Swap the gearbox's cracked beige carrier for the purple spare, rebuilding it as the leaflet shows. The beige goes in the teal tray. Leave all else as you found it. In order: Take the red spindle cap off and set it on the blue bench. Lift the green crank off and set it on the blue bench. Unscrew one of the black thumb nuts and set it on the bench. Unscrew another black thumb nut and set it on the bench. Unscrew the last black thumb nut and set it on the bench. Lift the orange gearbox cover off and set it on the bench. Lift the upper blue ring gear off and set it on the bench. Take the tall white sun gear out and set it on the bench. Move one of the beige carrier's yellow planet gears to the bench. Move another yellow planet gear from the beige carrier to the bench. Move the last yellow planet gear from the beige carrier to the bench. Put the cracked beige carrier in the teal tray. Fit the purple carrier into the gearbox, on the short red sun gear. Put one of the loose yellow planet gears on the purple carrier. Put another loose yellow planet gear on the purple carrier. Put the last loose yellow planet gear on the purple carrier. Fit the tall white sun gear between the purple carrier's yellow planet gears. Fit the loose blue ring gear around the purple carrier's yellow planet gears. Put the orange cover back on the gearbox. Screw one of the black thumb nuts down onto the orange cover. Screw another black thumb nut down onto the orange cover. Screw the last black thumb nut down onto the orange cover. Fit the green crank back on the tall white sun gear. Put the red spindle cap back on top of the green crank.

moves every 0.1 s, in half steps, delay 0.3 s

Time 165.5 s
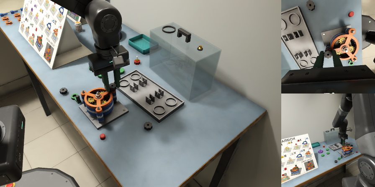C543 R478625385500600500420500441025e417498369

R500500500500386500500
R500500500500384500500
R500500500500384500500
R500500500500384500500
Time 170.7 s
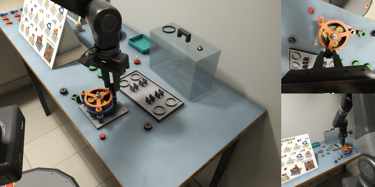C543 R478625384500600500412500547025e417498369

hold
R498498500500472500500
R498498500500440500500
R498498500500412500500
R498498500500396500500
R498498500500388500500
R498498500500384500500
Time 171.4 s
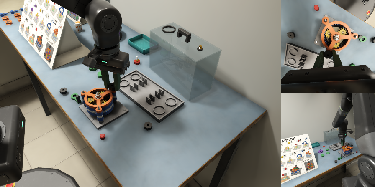C543 R478625384500600500404500528025e417498369

R498498500500384500500
R498498500500384500500
R498498500500384500500
R498498500500384500500
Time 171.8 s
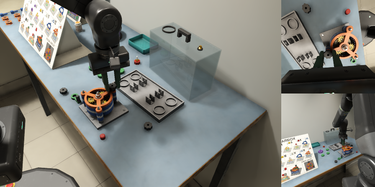C543 R478625384500600500414500450025e417498369

R498498500500386500500
R498498500500386500500
R498498500500384500500
R498498500500384500500
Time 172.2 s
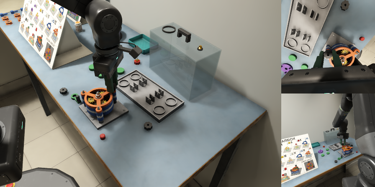C543 R478625384500600500482500402025e417498369

R498498500500384500500
R498498500500384500500
R498498500500386500500
R498498498500386500500
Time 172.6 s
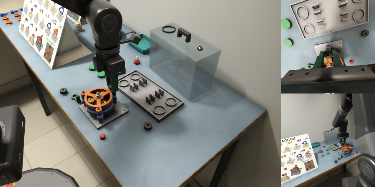C543 R478625385500600500562500421025e417498369

R498498498500384500500
R498498498500384500500
R498498498500384500500
R498498500500384500500
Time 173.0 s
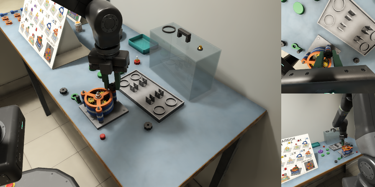C543 R478625385500600500600500495025e417498369

R498498500500384500500
R498498500500390500500
R498498500500410500500
R498498500500434500510
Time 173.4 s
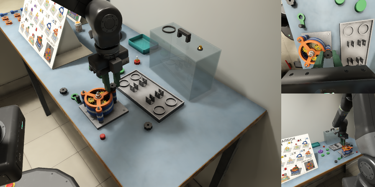C543 R478625385500600500569500572025e417498369

R498498500500464500507
R498498500500486500500
hold
hold
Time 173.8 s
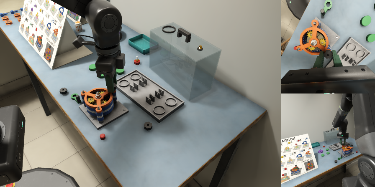C543 R478625384500600500510500600025e417498369

hold
R500500498500506500500
R500500498500530500500
R498500498500558500500
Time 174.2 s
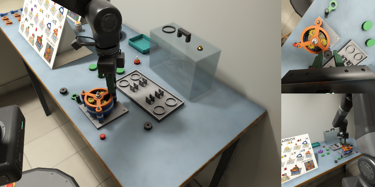C543 R477625385500600500503500600032e417498369

R498498500500586500500
R498498500500604500500
R498498500500612500500
R498500498500614500500
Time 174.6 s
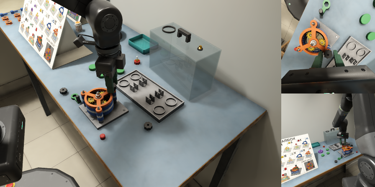C543 R478625384500600500525500597032e417498369

R498500498500616500500
R498498500500616500500
R498498500500616500500
R498498500500616500500
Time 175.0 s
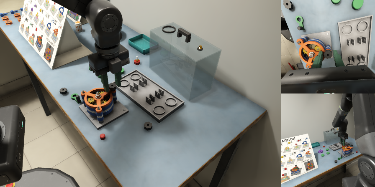C543 R478625384500600500587500549032e417498369

R498500498500614500500
R498500500500614500500
R498498500500616500500
R500498500500616500500
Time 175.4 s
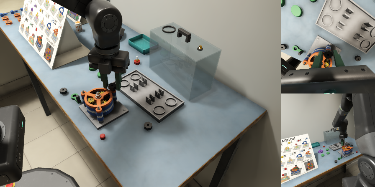C543 R478625385500600500594500466032e417498369

R500498498500614500500
R498500498500614500500
R498500500500616500500
R498498500500616500500
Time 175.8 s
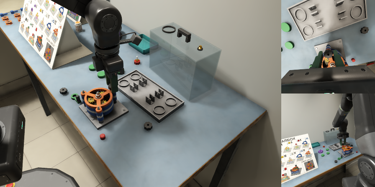C543 R478625385500600500537500407032e417498369

R498498500500616500500
R498498500500616500500
R498500500500614500500
R498500498500614500500
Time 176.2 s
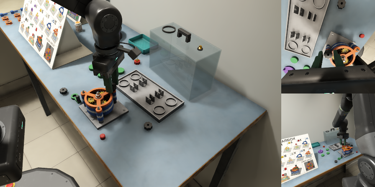C543 R478625385500600500454500411032e417498369

R498500498500616500500
R498498500500612500500
R500498500500592500500
R500498500500566498468
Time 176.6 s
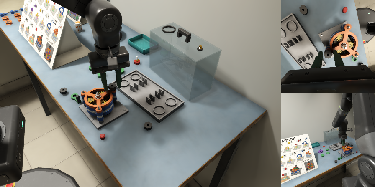C543 R478625385500600500403500476032e417498369

R498500498500536498500
hold
hold
hold
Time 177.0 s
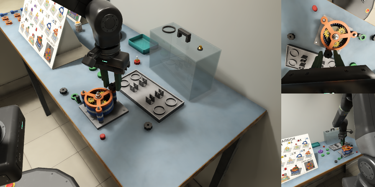C543 R478625385500600500409500543032e417498369

hold
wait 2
R498498500500470500500
R498498500500438500500
R498498500500410500500
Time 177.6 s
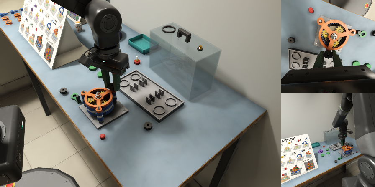C543 R478625384500600500412500547025e417498369

R498498500500392500500
R498498500500382500500
R498498500500380500500
R498498500500380500500
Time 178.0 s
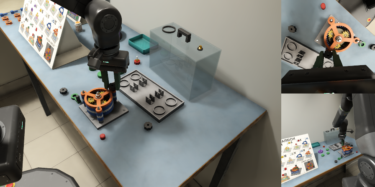C543 R478625384500600500400500509025e417498369

R498498500500380500500
R498498500500380500500
R498498500500380500500
R498498500500380500500
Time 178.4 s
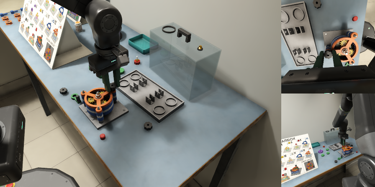C543 R478625384500600500430500429025e417498369

R498498500500380500500
R498498500500382500500
R498498500500382500500
R498498500500380500500
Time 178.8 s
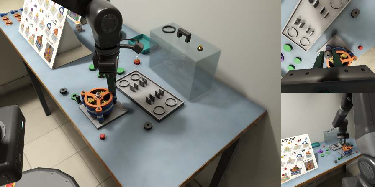C543 R478625384500600500511500401025e417498369

R498498500500380500500
R498498498500380500500
R498498498500380500500
R498498498500380500500
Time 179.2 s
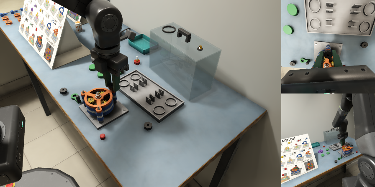C543 R478625385500600500583500445025e417498369

R498498498500380500500
R498498498500380500500
R498498500500380500500
R498498500500380500500
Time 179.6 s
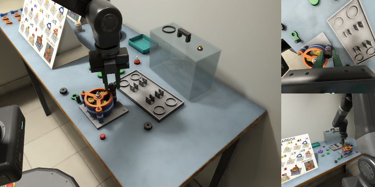C543 R478625385500600500595500530025e417498369

R498498500500384500500
R498498498500406500500
R498498498500432500500
R500496498502462500500
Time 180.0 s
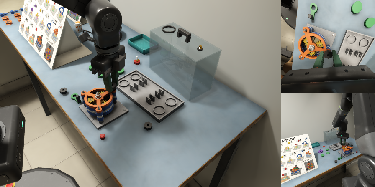C543 R478625385500600500537500593025e417498369

R500494500
R498494500
hold
hold
